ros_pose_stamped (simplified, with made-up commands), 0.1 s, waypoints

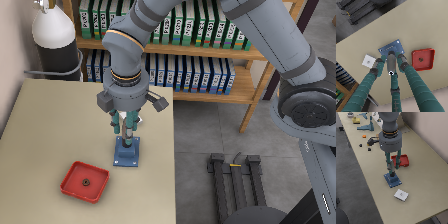R 553 -141 96, 0 -1 -100, -28 96 -1, 36. Camera 511 371 781, -7 -65 -76, -100 0 10
pose: {position: {x: 0.5534, y: -0.1412, z: 0.0956}, orientation: {x: 0.143, y: -0.990, z: 0.003, w: 0.001}}
gripper: {position: 0.0364}

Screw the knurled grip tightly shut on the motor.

pose: {position: {x: 0.5528, y: -0.1410, z: 0.0951}, orientation: {x: 0.272, y: -0.962, z: 0.000, w: 0.003}}
